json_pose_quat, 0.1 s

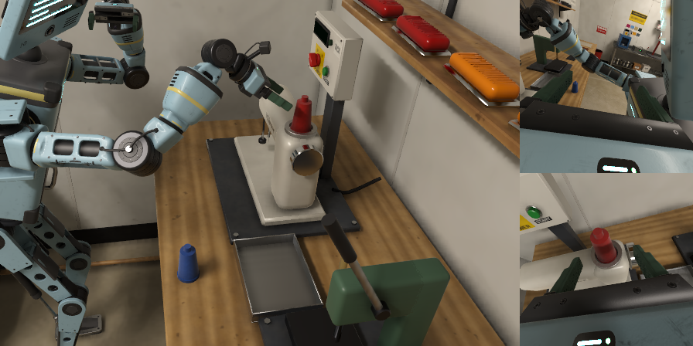R 725 -268 390, 81 -2 -58, -2 -100 1, 88. L 299 67 469, -4 -100 -7, -100 4 4, 110. Camera 383 -1362 953, 21 79 -58, 97 -22 6
{"right": {"position": [0.725, -0.268, 0.390], "rotation": [0.009, 0.890, -0.008, 0.457], "gripper": 0.088}, "left": {"position": [0.299, 0.067, 0.469], "rotation": [0.502, 0.518, -0.516, 0.462], "gripper": 0.110}}

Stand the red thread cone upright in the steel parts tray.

{"right": {"position": [0.734, -0.268, 0.383], "gripper": 0.076}}
